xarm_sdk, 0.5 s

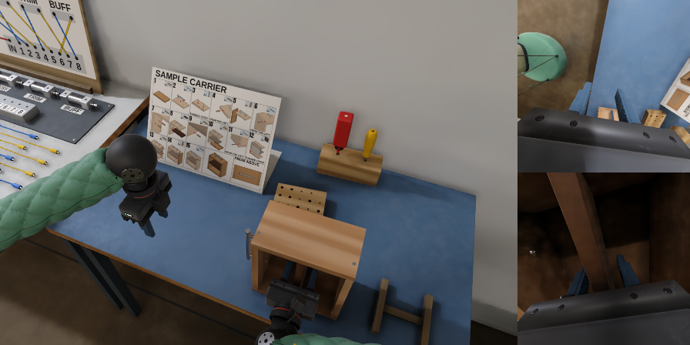R 780 -77 119, 100 2 1, 2 -100 0, 46. L 693 249 230, 0 0 -100, 100 0 0, 44. Base. Camera 359 -128 931, 60 24 -76, 37 -93 0
right.set_servo_cartesian([780.1, -76.7, 119.4, -0.2, -89.6, -178.7])
right.set_gripper_position(354)
left.set_servo_cartesian([692.6, 249.3, 230.2, -180.0, -0.2, 89.8])
left.set_gripper_position(339)
base.move(0.0, 0.0, 0.0)

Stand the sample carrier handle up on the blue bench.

right.set_servo_cartesian([787.2, -76.3, 119.6, 6.5, -89.7, -185.4])
right.set_gripper_position(45)
left.set_servo_cartesian([692.2, 248.9, 230.5, -180.1, -0.2, 89.8])
base.move(0.0, -0.1, 0.0)
